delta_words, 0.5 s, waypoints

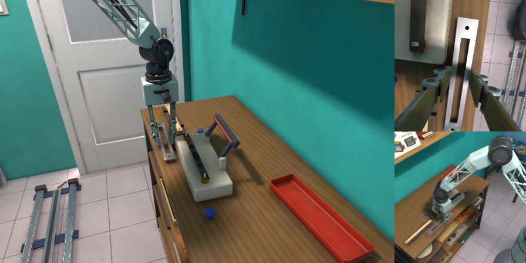R -138 577 907, 0 100 0, -97 0 -26, 40. Camera 613, -1 52 85, 100 2 0

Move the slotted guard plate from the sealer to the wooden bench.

R down 11 close 5
